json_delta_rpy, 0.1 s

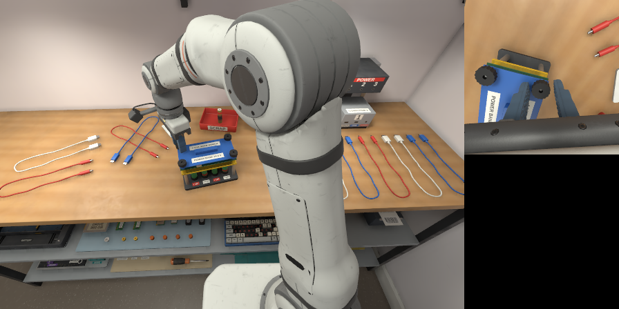R 465 304 118, 0 0 -100, 82 57 1, 33. Base. Camera 3 149 582, 67 -1 -74, -1 -100 0

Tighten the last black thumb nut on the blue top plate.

{"arm": {"rotation": {"roll": -0.1, "pitch": 0.1, "yaw": 12.8}}}
